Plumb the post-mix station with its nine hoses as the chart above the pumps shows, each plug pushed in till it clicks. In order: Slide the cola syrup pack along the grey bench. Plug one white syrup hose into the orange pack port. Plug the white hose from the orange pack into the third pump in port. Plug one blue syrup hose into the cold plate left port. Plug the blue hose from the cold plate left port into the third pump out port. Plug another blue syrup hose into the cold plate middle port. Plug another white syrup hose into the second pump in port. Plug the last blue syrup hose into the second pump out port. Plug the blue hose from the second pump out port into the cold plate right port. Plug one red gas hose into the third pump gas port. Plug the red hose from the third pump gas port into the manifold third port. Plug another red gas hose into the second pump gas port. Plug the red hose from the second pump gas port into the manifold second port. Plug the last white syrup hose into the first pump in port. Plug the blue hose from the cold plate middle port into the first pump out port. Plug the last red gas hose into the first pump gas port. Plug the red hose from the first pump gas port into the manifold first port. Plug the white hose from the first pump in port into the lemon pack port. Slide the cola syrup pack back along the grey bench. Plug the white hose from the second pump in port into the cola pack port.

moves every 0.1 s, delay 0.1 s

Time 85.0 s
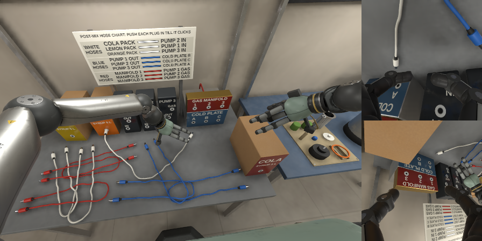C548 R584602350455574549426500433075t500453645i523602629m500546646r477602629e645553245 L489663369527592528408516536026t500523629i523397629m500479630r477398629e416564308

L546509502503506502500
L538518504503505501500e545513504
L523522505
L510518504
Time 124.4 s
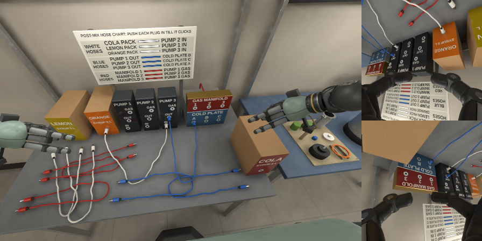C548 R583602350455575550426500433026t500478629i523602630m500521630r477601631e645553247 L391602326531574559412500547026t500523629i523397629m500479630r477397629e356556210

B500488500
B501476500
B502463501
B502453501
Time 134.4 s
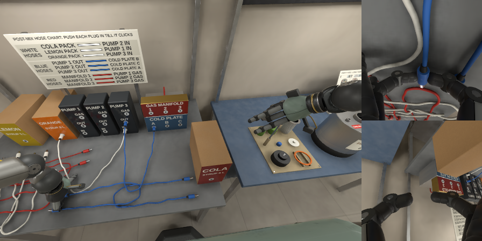C548 R583602350455574550426500433026t500478629i523602630m500521630r477601631e645553246 L367683295467594504513509401012t500517629i523409639m500488630r477418643e358564248

L498502490
hold
hold
hold
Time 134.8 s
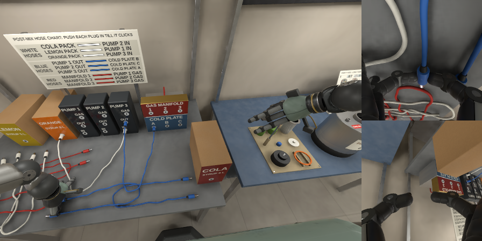C548 R583602350455574550426500433026t500478629i523602630m500521630r477601631e645553246 L366684292467594504513509401012t500517629i523407637m500488630r477421645e357564245

hold
Lt500497499i500502501m500505498
Lt500501500i500501500m500501500
Li500501500m500499500
Li500499500
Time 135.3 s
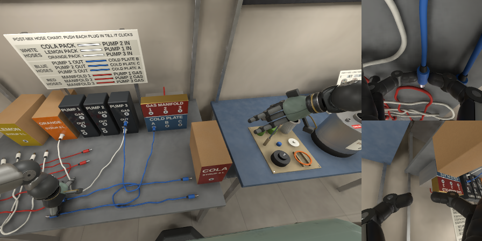C548 R583602350455575550426500433026t500478629i523602630m500521630r477601631e645553246 L366684292467594504513509401013t500518629i523406636m500487631r477422645e357564245

Lt500501499i500501501m500499499
hold
Lt500506500i500500501m500495500r500498499
Lt500508500i500497498m500491500r500487493
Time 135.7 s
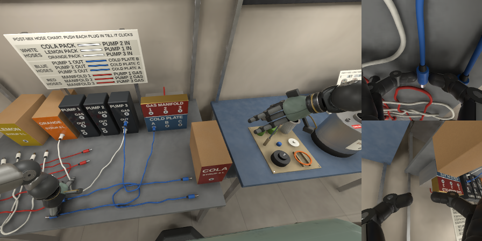C548 R583602350455575550426500433026t500478629i523602630m500521630r477601631e645553246 L366684292467594504513509401016t500519629i523405636m500486630r477422645e357564245

Lt500506500i500497497m500493500r500484491
Lt500503500i500493494r500485491
Li500496496r500489492
Li500495496r500492494
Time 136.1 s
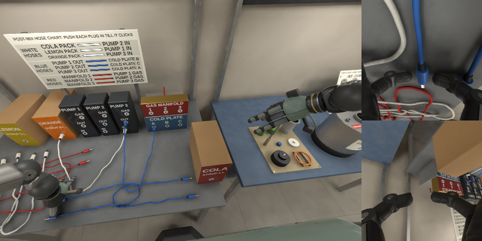C548 R583602350455575550426500433026t500478629i523602630m500521630r477601631e645553246 L366684292467594504513508401029t500525628i523402633m500478630r477405636e358564245

L503499499i500497497
L507499500r500496496
L511500501r500497497
L513500501i500499499
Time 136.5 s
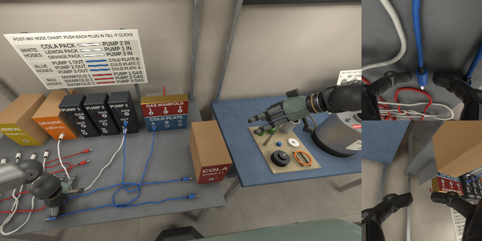C548 R583602350455575550426500433026t500478629i523602630m500521630r477601631e645553246 L368684292467594504513508401029t500525629i523398630m500478630r477400631e358564246

L512499501t500499500
L511499501r500499499
L509499500
hold
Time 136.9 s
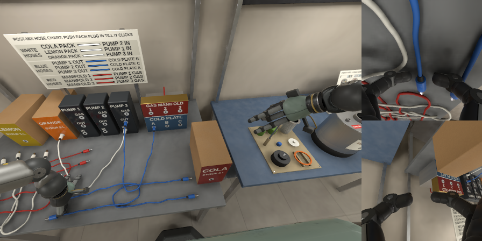C548 R583602350455575550426500433026t500478629i523602630m500521630r477601631e645553246 L373684293467594503513508401029t500524629i523398629m500478630r477398629e359566249

hold
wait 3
L499500500
hold
hold
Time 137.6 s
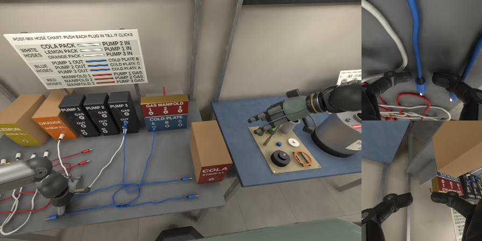C548 R583602350455575550426500433026t500478629i523602630m500521630r477601631e645553246 L374684293467594503513508401029t500524628i523398629m500478630r477398629e359566250

hold
L499500499500498500500t500497500m500503500
L498500500500496500500t500495500m500505500
L497500500500495500500
L497500500500495500500
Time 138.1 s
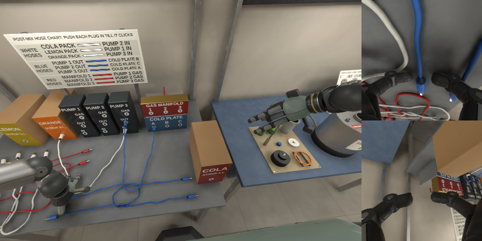C548 R583602350455574550426500433026t500478629i523602630m500521630r477601631e645553246 L373684293467594502516508402025t500522629i523398629m500480630r477398629e359566251

L498500499500495500500t500497498i500502502m500508496r500502502
L498500499500495500500t500490495i500505505m500517490r500505504
L498500500500496500500t500485492i500506505m500523485r500506505
L498500500500497500500t500501502i500498498m500494504r500498499
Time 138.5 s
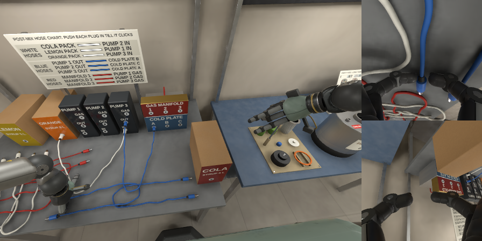C548 R583602350455575550426500433026t500478629i523602630m500521630r477601631e645553246 L372685293467594500524508403011t500518627i523399631m500489627r477399630e360566252

Lm500489507
L499500498500499500500t500504502m500486508
Lt500503501m500492503
Lm500499500
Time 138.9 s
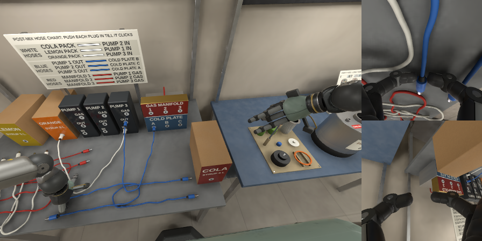C548 R583602350455575550426500433026t500478629i523602630m500521630r477601631e645553246 L371685293467594499527508404016t500517628i523398630m500484631r477398630e360567252

Lt500497501m500503499
L499500499t500494501m500506500
L498500499t500495501m500505500
L497500499m500505500
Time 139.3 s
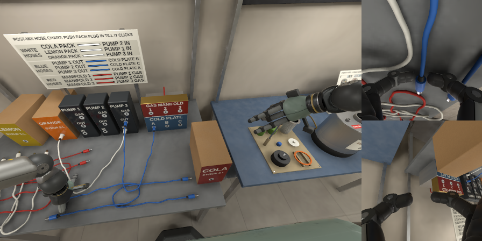C548 R583602350455574550426500433026t500478629i523602630m500521630r477601631e645553246 L371685293467594499527508404015t500516629i523397629m500484631r477398629e360566252

L496501499t500497500m500506499
Lt500502500m500501499
L498501499t500495496i500503503m500513492r500503502
Lt500487491i500506505m500524482r500505505
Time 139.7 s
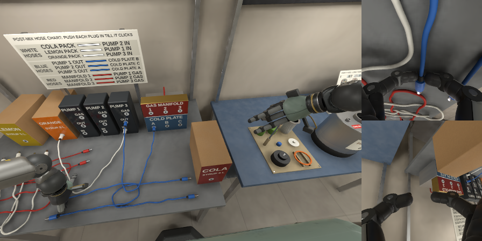C548 R583602350455574550426500433026t500478629i523602630m500521630r477601631e645553246 L370685293467594499527508404008t500513629i523397629m500487631r477398629e359566251

Lt500481486m500530475r500506505
Lt500484490i500506505m500524482r500506505
Lt500488493i500506505m500520487r500506505
Lt500488493i500506505r500507505
